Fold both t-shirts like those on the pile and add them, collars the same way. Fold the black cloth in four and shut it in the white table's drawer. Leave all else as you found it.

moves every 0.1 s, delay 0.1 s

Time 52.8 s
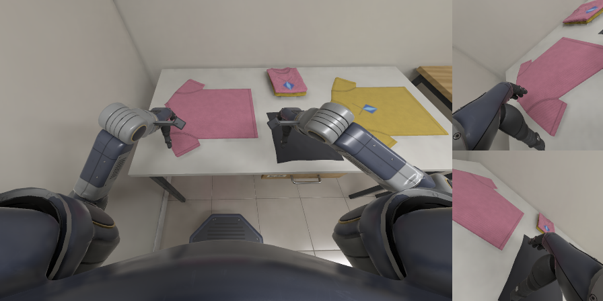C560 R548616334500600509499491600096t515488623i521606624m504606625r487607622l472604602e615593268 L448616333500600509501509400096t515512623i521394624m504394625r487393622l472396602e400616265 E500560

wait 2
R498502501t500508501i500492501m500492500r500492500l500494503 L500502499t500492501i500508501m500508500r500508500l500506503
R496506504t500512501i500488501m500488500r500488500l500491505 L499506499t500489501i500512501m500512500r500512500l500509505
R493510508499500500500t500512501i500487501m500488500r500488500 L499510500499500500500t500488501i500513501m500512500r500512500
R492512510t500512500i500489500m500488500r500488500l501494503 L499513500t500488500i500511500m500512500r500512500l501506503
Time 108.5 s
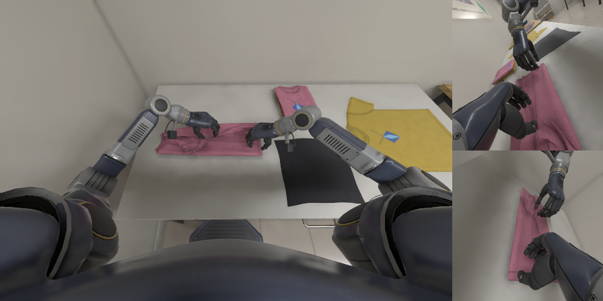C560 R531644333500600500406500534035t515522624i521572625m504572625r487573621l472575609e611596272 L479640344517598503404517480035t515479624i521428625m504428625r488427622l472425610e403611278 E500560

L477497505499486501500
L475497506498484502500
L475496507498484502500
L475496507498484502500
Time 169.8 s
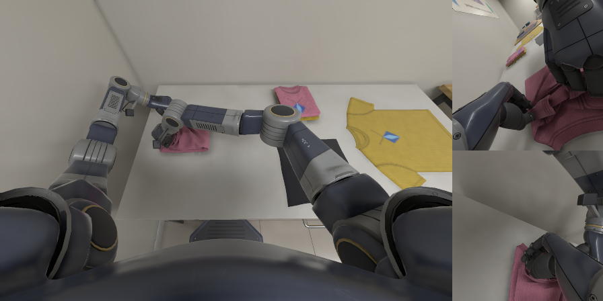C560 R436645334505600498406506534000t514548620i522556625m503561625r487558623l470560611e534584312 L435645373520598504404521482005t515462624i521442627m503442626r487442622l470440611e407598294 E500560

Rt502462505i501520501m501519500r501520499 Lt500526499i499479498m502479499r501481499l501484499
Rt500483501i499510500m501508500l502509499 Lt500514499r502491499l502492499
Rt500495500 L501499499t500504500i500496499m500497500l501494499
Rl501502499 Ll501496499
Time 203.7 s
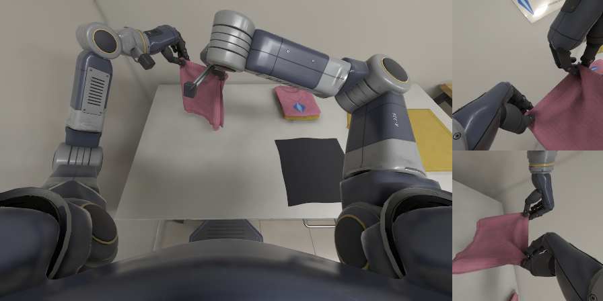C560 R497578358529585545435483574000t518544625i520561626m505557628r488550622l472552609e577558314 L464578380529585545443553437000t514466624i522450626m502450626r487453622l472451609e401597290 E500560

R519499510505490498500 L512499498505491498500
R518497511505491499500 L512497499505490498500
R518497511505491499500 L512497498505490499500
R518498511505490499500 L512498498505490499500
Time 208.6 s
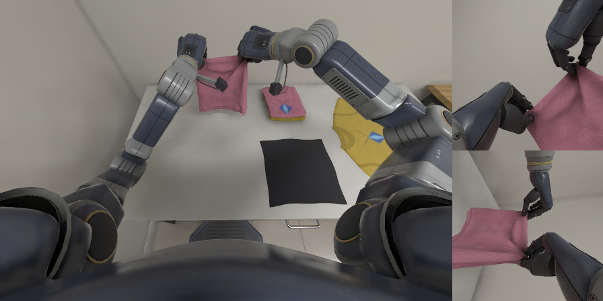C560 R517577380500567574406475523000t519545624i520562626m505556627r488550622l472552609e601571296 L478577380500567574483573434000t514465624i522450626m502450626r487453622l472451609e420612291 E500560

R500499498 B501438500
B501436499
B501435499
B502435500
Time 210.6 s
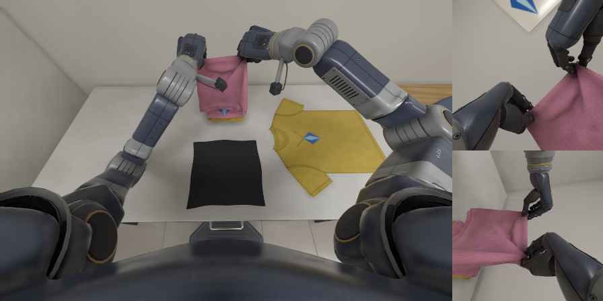C560 R517577380499567574406475522000t519545624i520562626m505556627r488550622l472552609e603570296 L477577380499567574483573434000t514465624i522450626m502450626r487453622l472451609e422612292 E500560

hold
hold
hold
hold
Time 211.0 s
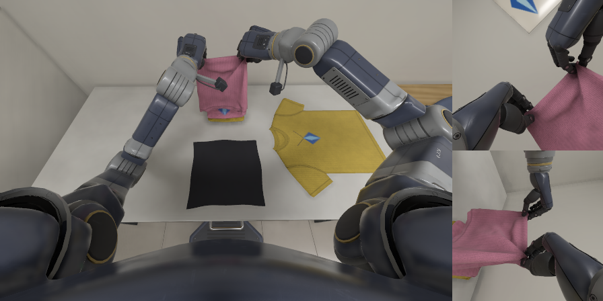C560 R517577380499567574406475522000t519545624i520562626m505556627r488550622l472552609e604571296 L477577380499567574483573434000t514465624i522450626m502450626r487453622l472451609e422612292 E500560

hold
hold
hold
hold
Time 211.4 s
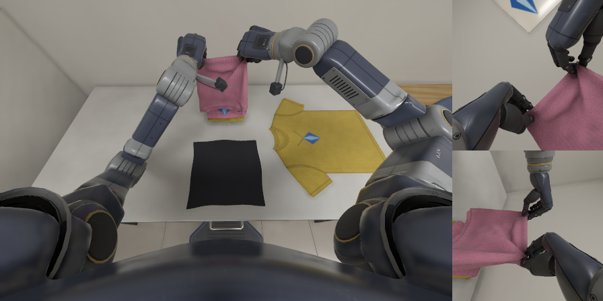C560 R517577380499567574406475522000t519545624i520562626m505556627r488550622l472552609e604570296 L477577380499567574483573434000t514465624i522450626m502450626r487453622l472451609e422612292 E500560

hold
hold
hold
hold
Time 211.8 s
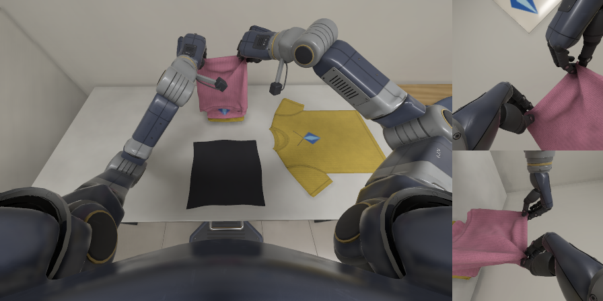C560 R517577380499567574406475522000t519545624i520562626m505556627r488550622l472552609e604570296 L477577380499567574483573434000t514465624i522450626m502450626r487453622l472451609e422612292 E500560

hold
hold
R500500503501499498500 L500500503
R500501507502498496500 L500501507
R499502512504497495500 L499501512501500500500
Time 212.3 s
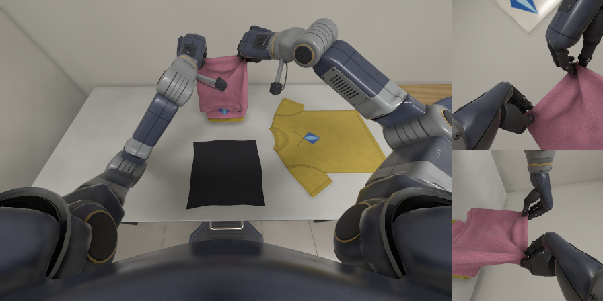C560 R517577380500567574405476521000t519545624i520562626m505556627r488550622l472552609e603570297 L478577380499567574483573434000t514465624i522450626m502450626r487453622l472451609e422612292 E500560

R499503515505497493500 L499502515
R499503517505496492500 L499502516
R499502517505496492500 L499502517501500500500
R499502516505496492500 L499502517
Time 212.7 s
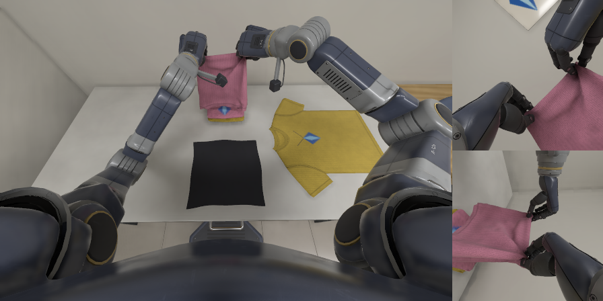C560 R516578388502561579402485514000t519546624i520562626m505556627r488550622l472552609e600569300 L477578388499566575483574435000t514465624i522450626m502450626r487453622l472451609e423611294 E500560

R499503516506496492500 L499502516
R499503517506496493500e491495508 L499502516501500500500
R500503517505496493500e490497508 L499502516502500500500
R500502517505496492500e489500508 L499502517
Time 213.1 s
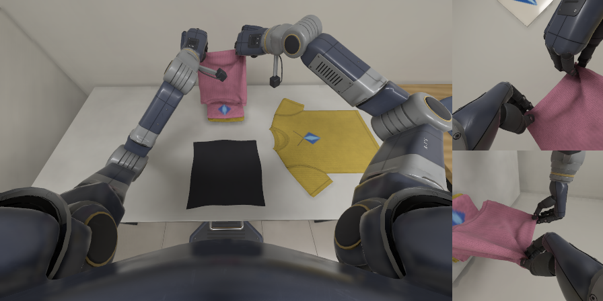C560 R516579395504555583400495508000t519546624i520563626m505556627r488550622l472552609e597567303 L477579395499566575483574435000t514465624i522450626m502450626r487453622l472451609e424609296 E500560

R500503516505496492500e489499508 L499502517
R499503516505496492500 L499502516501500500500
R499503517505496492500 L499502516
R499503517505496492500 L499502516
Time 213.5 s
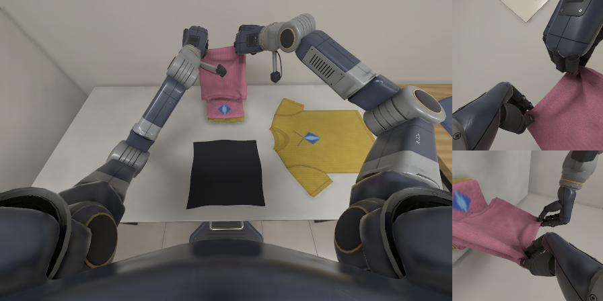C560 R516581404505548587400507502000t519546624i520563626m505555627r488550622l472552609e592566306 L477581403499565576483575436000t514465624i522450626m502450626r487453622l472451609e425607298 E500560

R500503516505496492500 L499502517501500499500e503492507
R500503516505496493500 L499502517e503492507
R500503516506496493500 L499502516502500500500e505493507
R500502517506496492500 L500502516
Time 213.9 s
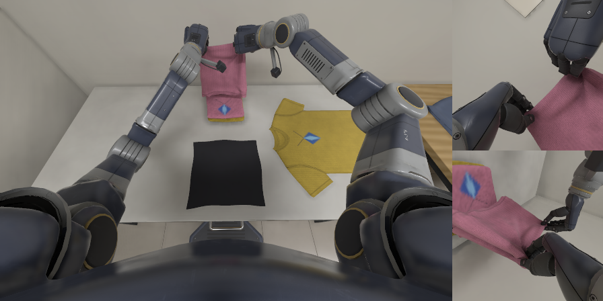C560 R516582412504541591402518496000t520546624i520563626m505555627r488550622l472552609e587567309 L477582411500564577483575437000t514465624i522450626m502450626r487453622l472451609e427604301 E500560

R500502517505496492500 L499502516
R500503516505496492500 L499502516501499500500
R500503516505496492500 L499502516
R500502517505496492500 L499502517501500500500
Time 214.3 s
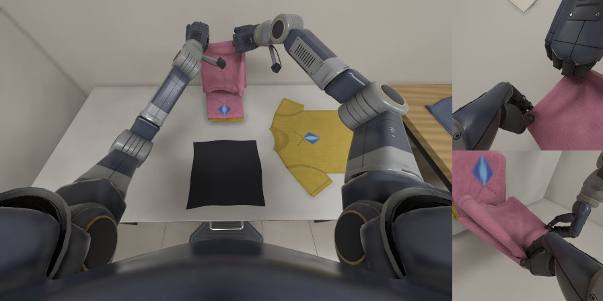C560 R515584420503533594405530492000t520546624i520563626m505555627r488550622l472552609e580568312 L477584419499563578484576438000t514465624i522450626m502450626r487453622l472451609e429601303 E500560

R500502517506496492500 L499502516
R500502517506496492500 L499502516501500500500
R500502516505497492500 L499501516
R500501512504497494500 L499501512501500500500
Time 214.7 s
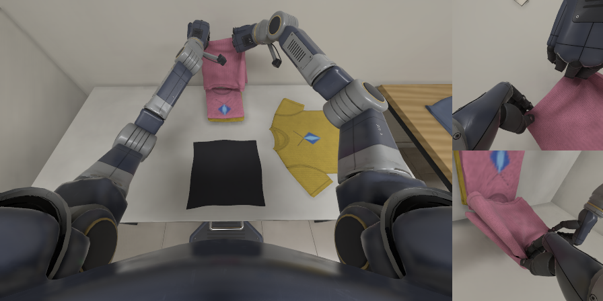C560 R515585429500524597411543489000t520546624i520563626m505555627r488550622l472552609e569569315 L477585428499562578483577438000t514465624i522450626m502450626r487453622l472451609e434596307 E500560

R500501508503498495500 L499500508
R501500503502499497500 L499500503
hold
hold
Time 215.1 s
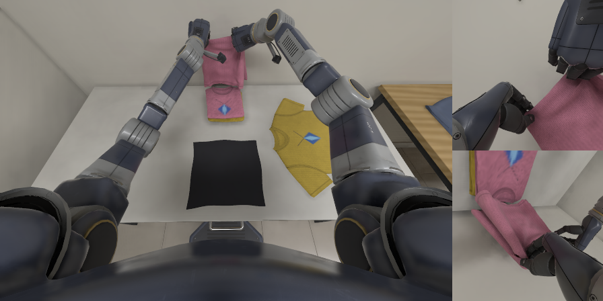C560 R515586433498521598414549488000t520546624i520563626m505555627r488550622l472552609e566568316 L476586432499562578483577439000t514465624i522450626m502450626r487453622l472451609e436595308 E500560

hold
hold
L499499499
hold
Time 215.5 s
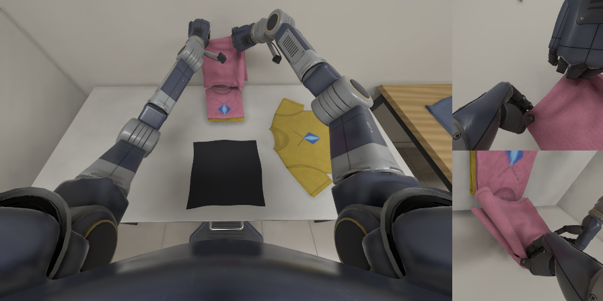C560 R515586433498521598414549488000t520546624i520563626m505555627r488550622l472552609e566568316 L476586431499562579483577439000t514465624i522450626m502450626r487453622l472451609e436595308 E500560

hold
hold
hold
hold
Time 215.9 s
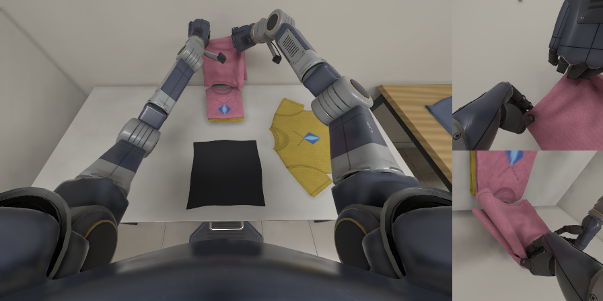C560 R515586433498521598414549488000t520546624i520563626m505555627r488550622l472552609e566568316 L476586432499562579483577439000t514465624i522450626m502450626r487453622l472451609e436595308 E500560

hold
hold
hold
hold
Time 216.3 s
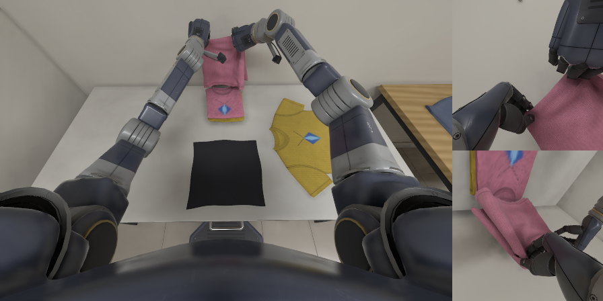C560 R515586433498521598414549488000t520546624i520563626m505555627r488550622l472552609e566568316 L476586432499562579483577439000t514465624i522450626m502450626r487453622l472451609e436595308 E500560

hold
hold
hold
hold
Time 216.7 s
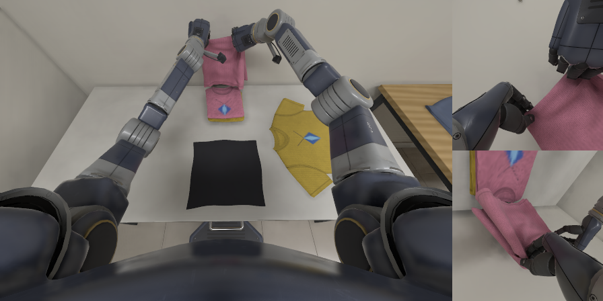C560 R515586433498521598414549488000t520546624i520563626m505555627r488550622l472552609e566568316 L476586432499562579483577439000t514465624i522450626m502450626r487453622l472451609e436595308 E500560

hold
R500500498498502505500 L499500499
R501501498496504510500 L499501500
R501502498495504511500 L500501500
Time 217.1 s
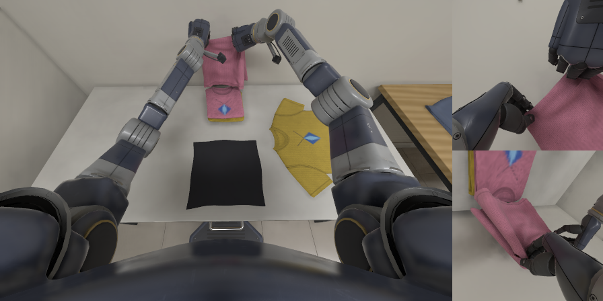C560 R515586433499522598412546489000t520546624i520563626m505555627r488550622l472552609e566569316 L476586432499562579483577439000t514465624i522450626m502450626r487453622l472451609e436595308 E500560

R501502499495504511500 L500501500
R500502499495504511500 L499502500
R501502498495504511500e498500500 L499502499
R500501498495504512500 L500501499501499500500
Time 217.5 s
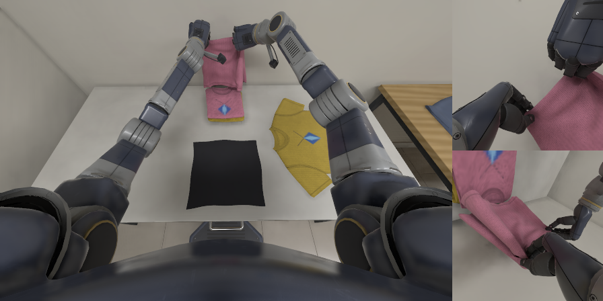C560 R515587434501530595405529491000t520546624i520563626m505555627r488550622l472552609e565570316 L476587433499562579483577439000t514465624i522450626m502450626r487453622l472451609e437595308 E500560

R501500499495504512500 L500501500
R501502498495504511500 L500502500
R501502498495504511500 L499502500
R501501498495504511500 L499502499
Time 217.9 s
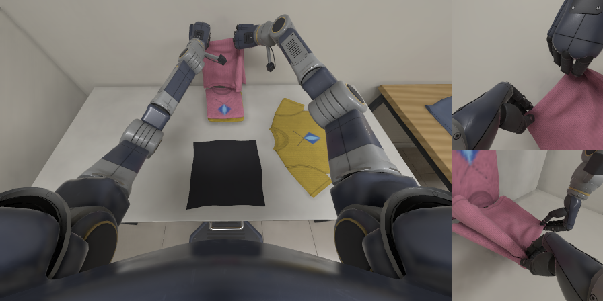C560 R516589434500538593401512495000t520546624i520563626m505555627r488550622l472552609e565572316 L476588433499561579484578439000t514465624i522450626m502450626r487453622l472451609e438596308 E500560

R500501498495504511500 L500502499
R500504496497503508500 L500504496
R501508493498502504500 L499506493
R501509492499502502500 L499508491
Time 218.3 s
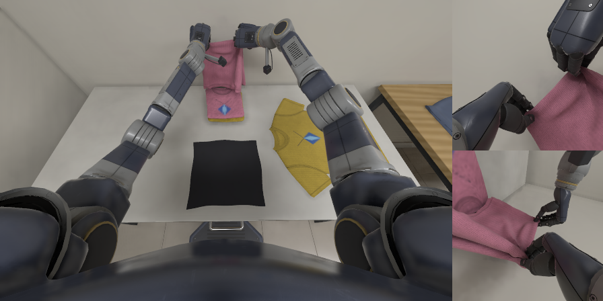C560 R516591433499544590400496501000t520546624i520563626m505555627r488550622l472552609e565574316 L477590433499561579484578439000t514465624i522450626m502450626r487453622l472451609e439597308 E500560

R500509492499501501500 L499508491
R500509491499501502500 L499508492
R501509491499501502500 L499508492
R500510489 L500509489
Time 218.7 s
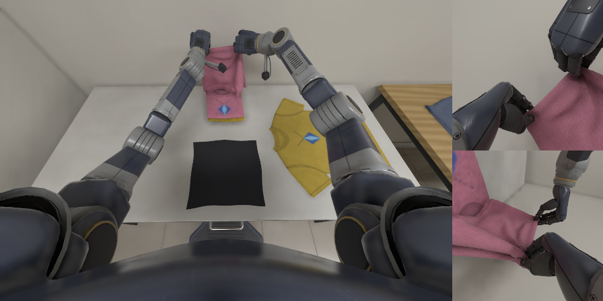C560 R516596430499546589400493503000t520546624i520563626m505555627r488550622l472552609e570579313 L476594430499561579484578439000t514465624i522450626m502450626r487453622l472451609e438602304 E500560

R500510486 L500510486e494510492
R501510485 L499510485e494510492
R500510485 L499510486
R500510485e511506494 L499510486
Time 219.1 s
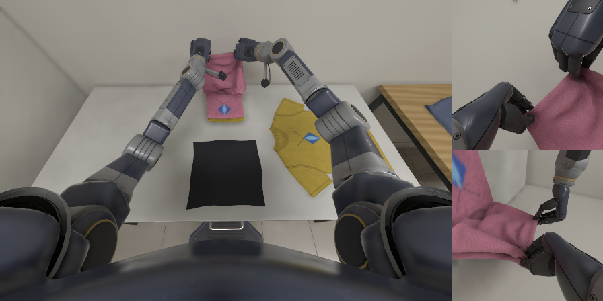C560 R516600426499547588400493503000t520546624i520563626m505555627r488550622l472552609e574583311 L477599425499561579484578439000t514465624i522450626m502450626r487453622l472451609e436606301 E500560

R500511485 L499511486
R500511484 L500512485
R500512484 L500513483
R500512484 L500513483
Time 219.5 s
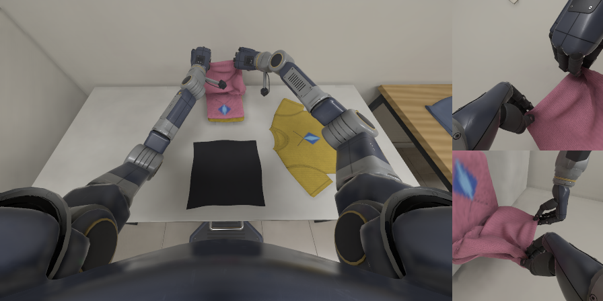C560 R516606420499547588400492503000t520546624i520563626m505555627r488550622l472552609e580586308 L477604419499561579484578439000t514465624i522450626m502450626r487453622l472451609e435612296 E500560

R500512483 L499513483
R500513483 L499513484
R500513483 L499513484
R500513484e509505493 L500513483
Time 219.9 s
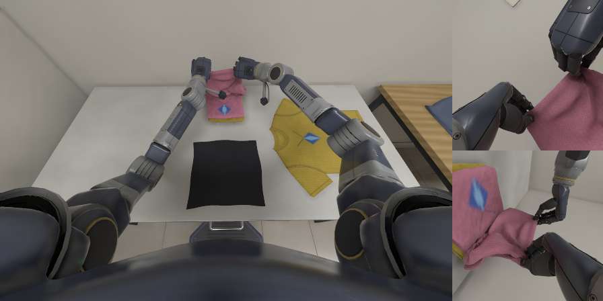C560 R516612412499547588400493503000t520546624i520563626m505555627r488550622l472552609e586591303 L477611412499561579484578439000t514465624i522450626m502450626r487453622l472451609e435620288 E500560

R500511485 L500512484
R500506490 L499508490
hold
hold
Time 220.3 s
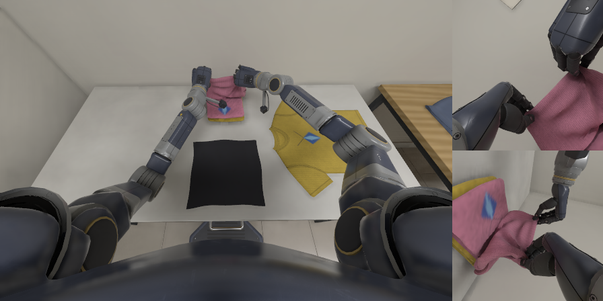C560 R516616408499547589400492503000t520546624i520563626m505555627r488550622l472552609e589592301 L477615407499561579484578439000t514465624i522450626m502450626r487453622l472451609e435623284 E500560

hold
hold
hold
hold
R499504491499500500500 L499503491
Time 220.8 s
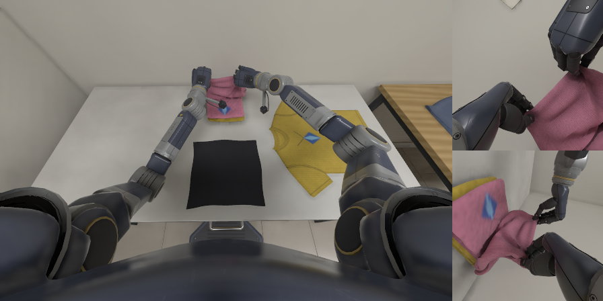C560 R516616408499547588400492503000t520546624i520563626m505555627r488550622l472552609e588592301 L477615407499561579484578439000t514465624i522450626m502450626r487453622l472451609e435623283 E500560

R499509483498500500500 L499508484499500500500
R500510480497500500500 L499511481
R499509480497500500500 L500510480499501501500
R499510481498501500500 L500511481
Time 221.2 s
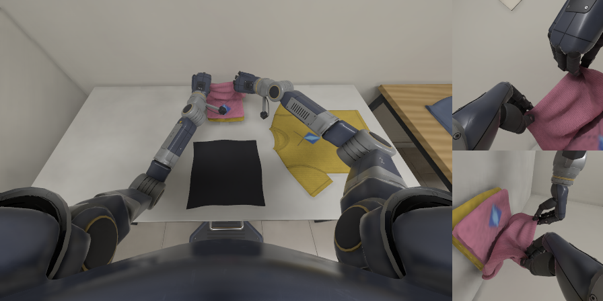C560 R516620401499550587400493503000t520546624i520563626m505555627r488550622l472552609e591593298 L477619400499562578484577438000t514465624i522450626m502450626r487453622l472451609e435626278 E500560

R498511481498500500500 L499511482498500500500
R498510482497500500500 L499511481
R499510482497500500500 L499510481499500500500
R499511484497500500500 L499511484498500500500
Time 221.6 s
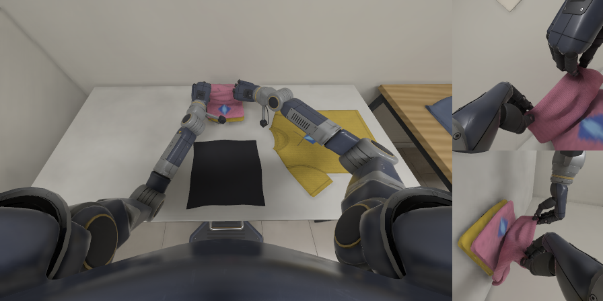C560 R516626393499553585400493504000t520546624i520563626m505555627r488550622l472552609e594598293 L476625391499564577483576437000t514465624i522450626m502450626r487453622l472451609e436631268 E500560

R499511486496500500500 L499512487498500500500
R499510489495500500500 L499512488498500500500
R499511489495500500500e502500498 L499511488498500500500
R500511489495500500500 L500512488498500500500
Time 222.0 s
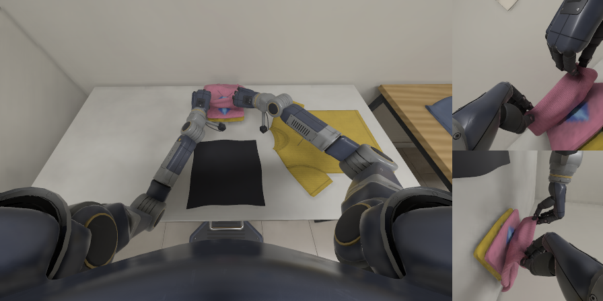C560 R515630388499558581400493504000t520546624i520563626m505555627r488550622l472552609e595600291 L476630387499566575483574435000t514465624i522450626m502450626r487453622l472451609e436632264 E500560

R500510489496500500500 L500512488497500500500
R500510488496500500500 L499511488
R500509489496500500500 L499511489498500500500
R499506493497500500500 L499506493
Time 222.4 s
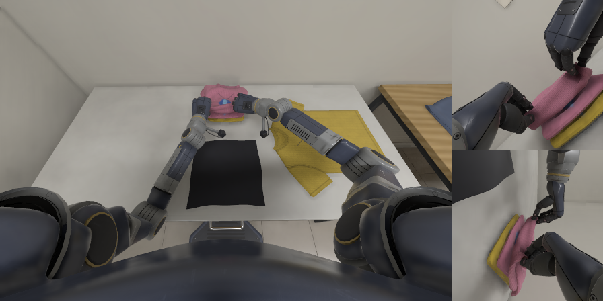C560 R515635383499563578400493504000t520546624i520563626m505555627r488550622l472552609e596601289 L476635382499569573483571432000t514465624i522450626m502450626r487453622l472451609e437634259 E500560

L499502497
hold
R500499499
R500497500 L500497501
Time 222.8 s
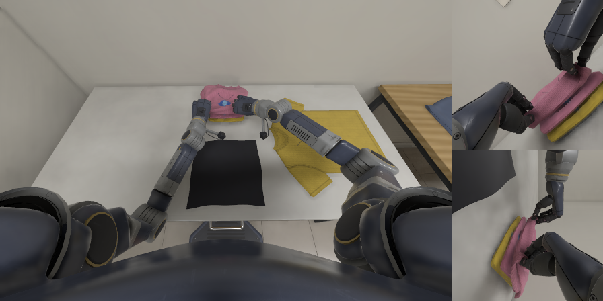C560 R515637382499565576400493504000t520546624i520563626m505555627r488550622l472552609e596601289 L476637381499569572483571431000t514465624i522450626m502450626r487453622l472451609e438634257 E500560

R500486505499501500500 L500487507502500500500
R500475512498501501500 L500477514504501499500e492493520
R500471516499501501500 L500473518504500499500e490491525
R500471516500501501500 L499471518
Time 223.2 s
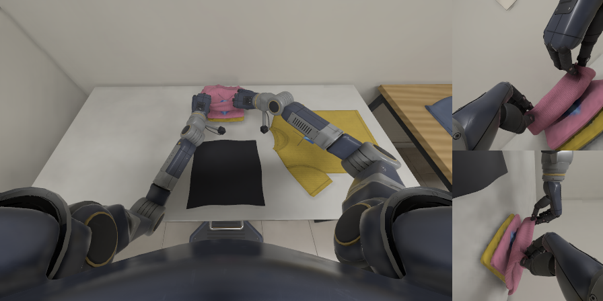C560 R515629387499566575400492506000t520546624i520563626m505555627r488550622l472552609e595596293 L476629387499566575484574435000t514465624i522450626m502450626r487453622l472451609e435632264 E500560

R500471516501502501500 L500471516501500500500
R500470516502502501500 L499470515
R499471516502501502500 L499471515502500500500
R499471515e495483513 L500471515
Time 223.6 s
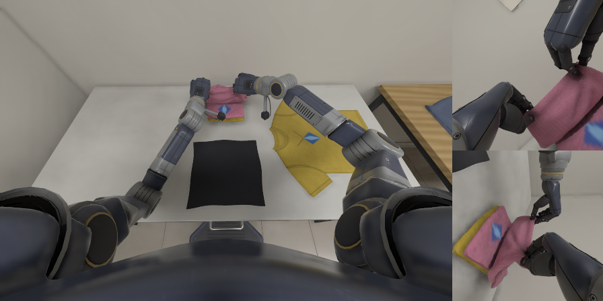C560 R515617394500565576401491507000t520546624i520563626m505555627r488550622l472552609e594592297 L476617393499565576483575435000t514465624i522450626m502450626r487453622l472451609e433628273 E500560

R500472511501501501500 L500472511
R500473507 L500473507
R500473504500501501500 L500473504
R500473504500501501500 L499473503
